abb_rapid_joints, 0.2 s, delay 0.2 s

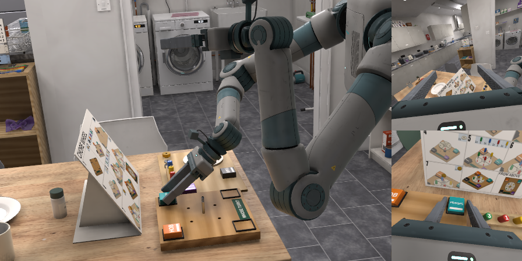R joints 63 15 -101 96 10 -71 -87, 680 40 51, 74 14 -66, 17 -98 -1, 60. L joints 40 27 12 137 -108 87 0, 573 207 539, 70 -70 -14, -71 -70 -11, 128. Torso joints 755. Base. Camera 484 1402 738, 7 -94 -33, -100 -5 -6
T_ROB_R: MoveAbsJ [62.6,14.7,-101.3,95.7,9.8,-71.0,-86.8], vmax, fine, tool0;
T_ROB_R: g_MoveTo 60.5;
T_ROB_L: MoveAbsJ [39.6,27.1,11.8,136.8,-108.4,87.1,-0.3], vmax, fine, tool0;
T_ROB_L: g_MoveTo 128.0;
Set_torso [755.0];
Set_base [0.0,0.0,0.0];

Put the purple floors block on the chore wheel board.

T_ROB_R: MoveAbsJ [64.7,16.5,-100.4,102.9,11.7,-76.2,-87.0], vmax, fine, tool0;
Set_base [0.2,-0.1,0.0];
